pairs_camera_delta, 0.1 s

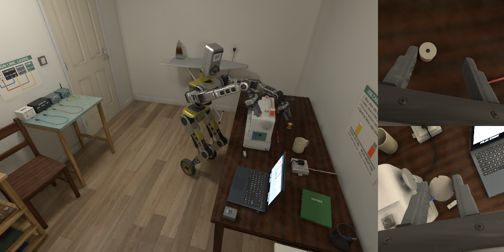R 452 -80 1361, 51 84 21, -53 49 -69, 32. L 850 -76 1803, 45 89 10, -68 41 -62, 62. Base. Camera 1090, -3 -82 -57

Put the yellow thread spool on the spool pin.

R: position x=+0 y=+0 z=+0 grip=-32 | L: position x=+5 y=+20 z=+27 rotation rx=+2.0 ry=-0.8 rz=-0.6 | base forward=+0 left=+0 turn_left=+0.0
